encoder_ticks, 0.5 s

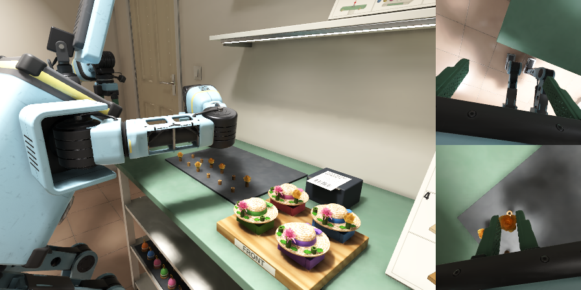R joints 126 28 -80 95 86 -80 12, 587 -56 96, 21 29 -94, 81 -58 0, 23. L joints 145 53 -74 129 -61 106 -98, 366 215 205, 0 0 -100, 0 -100 0, 110. Torso joints 258. Base. Camera -104 -849 407, 69 65 -31, 68 -73 0
3478,2367,1139,3127,3027,1142,2188,23,3694,2647,1211,3512,1358,3256,932,110,258,0,0,2048

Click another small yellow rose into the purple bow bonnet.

3524,2543,1191,3258,3118,1078,2155,1,3696,2647,1213,3511,1360,3257,932,110,256,0,0,2048
